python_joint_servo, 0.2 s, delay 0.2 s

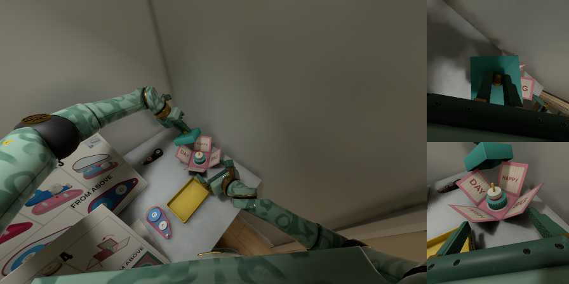R joints 12 24 -52 110 -3 -47 -128, 437 -20 51, 76 45 -47, 51 -86 0, 110. L joints 83 18 -97 48 -82 68 -21, 619 90 117, 6 -51 -86, -37 -81 45, 20. Torso joints 364. Base. Camera 134 -6 596, 64 -5 -77, -8 -100 0
right.servo_j([0.210, 0.415, -0.914, 1.924, -0.054, -0.814, -2.238])
right.gripper.move(0.110)
left.servo_j([1.455, 0.317, -1.690, 0.833, -1.425, 1.191, -0.367])
left.gripper.move(0.020)
torso.move(0.364)
base.move(0.000, 0.000, 0.000)

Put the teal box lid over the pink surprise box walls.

right.servo_j([0.224, 0.415, -0.915, 1.940, -0.026, -0.842, -2.240])
right.gripper.move(0.103)
left.servo_j([1.468, 0.365, -1.701, 0.978, -1.453, 1.142, -0.250])
left.gripper.move(0.014)
